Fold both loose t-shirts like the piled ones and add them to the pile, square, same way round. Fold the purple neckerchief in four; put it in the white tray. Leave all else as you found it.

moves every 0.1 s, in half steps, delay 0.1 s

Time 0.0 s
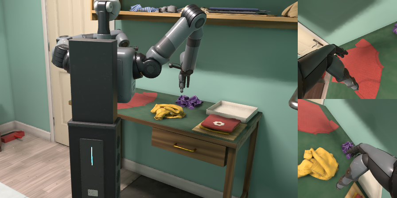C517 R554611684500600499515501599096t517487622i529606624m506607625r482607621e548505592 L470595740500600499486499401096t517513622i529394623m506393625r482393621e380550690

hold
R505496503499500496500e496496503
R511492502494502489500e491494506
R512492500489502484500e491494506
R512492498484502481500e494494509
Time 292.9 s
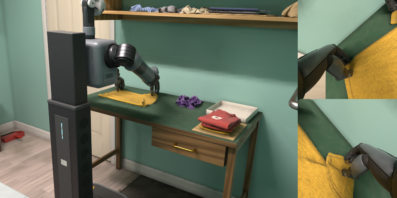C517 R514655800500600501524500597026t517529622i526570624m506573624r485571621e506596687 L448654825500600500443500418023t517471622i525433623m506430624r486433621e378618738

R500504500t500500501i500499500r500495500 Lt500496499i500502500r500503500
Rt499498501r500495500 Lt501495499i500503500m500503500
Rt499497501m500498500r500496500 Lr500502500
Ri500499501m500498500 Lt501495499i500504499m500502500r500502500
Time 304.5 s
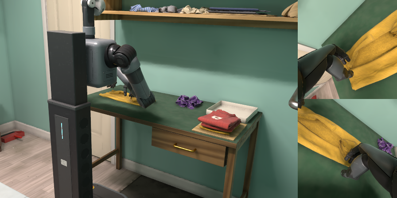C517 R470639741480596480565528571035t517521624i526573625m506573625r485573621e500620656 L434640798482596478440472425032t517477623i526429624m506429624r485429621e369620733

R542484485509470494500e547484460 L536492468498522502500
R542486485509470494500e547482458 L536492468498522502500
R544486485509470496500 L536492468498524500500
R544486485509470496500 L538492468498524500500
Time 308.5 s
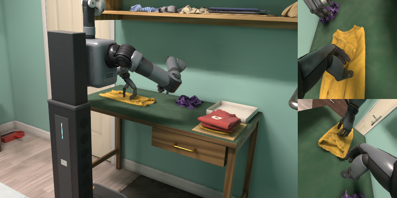C517 R531634745500600500425500567040t517519624i526575625m506575625r485575621e533593646 L467649762469595500405469498032t517477623i526429624m506429624r485429621e380620734

L471500500
L469502500
L472500502
L472500502
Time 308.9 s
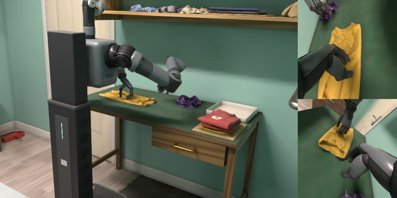C517 R531634745500600500425500567040t517519624i526575625m506575625r485575621e533593646 L461649762469595500405469498032t517477623i526429624m506429624r485429621e374621732

L473498499t500503500i500497500m500497500r500497500
L483478497499506494500t500504500i500496500m500496500r500496500
L493456495499512486500
L499446494498516482500
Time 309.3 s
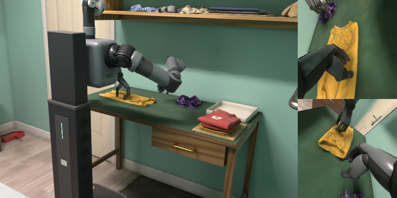C517 R531634745500600500425500567040t517519624i526575625m506575625r485575621e533593646 L456648762471596500404471499037t517479623i526427624m506426624r485426621e370621731

L499448494498516482500
L499468496500510490500
L500490498499504496500
hold
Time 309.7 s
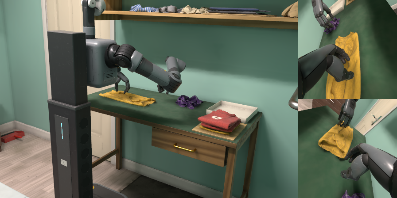C517 R531634745500600500425500567040t517519624i526575625m506575625r485575621e533593646 L456638761483598502402482509040t517481623i526425624m506425624r485425621e368621731

hold
R486504511 L523500483499506496500
R471506520 L545500469498514492500
R464508526 L554502463498516492500e534506497
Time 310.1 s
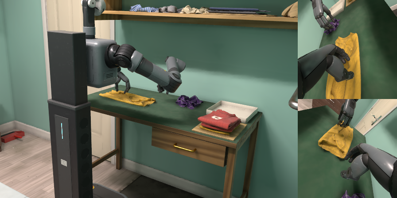C517 R530635746500600500425500567040t517519624i526575625m506575625r485575621e533593646 L458638759484599502402484511040t516481623i526425624m506425624r485425621e368621731

R466508525 L554502465496516493500e536504495
R466508523 L554500463496518491500e534502497
R466506523 L552500463498518490500
R464508524 L552502463498516490500
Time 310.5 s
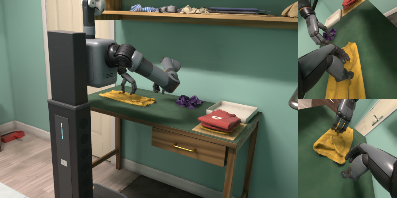C517 R523636752500600500425500567040t517519624i526575625m506575625r485575621e531595651 L470638752490600501403490524040t517481623i526425624m506425624r485425621e376622731

R464508524 L552502465498516490500
R468510523 L549504468498516490500
R471512520 L545506469498516490500
R475514517 L538510474499512494500
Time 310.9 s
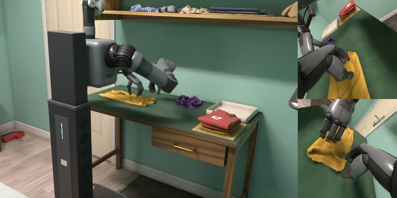C517 R515638757500600500425500567040t517519624i526575625m506575625r485575621e529596655 L481639744497600501407497536040t517481623i526425624m506425624r485425621e382622731

R478518515 L530516478
R484522511 L523520483500502498500
R485524509 L520524486500502498500
R487526507 L520524486500504500500
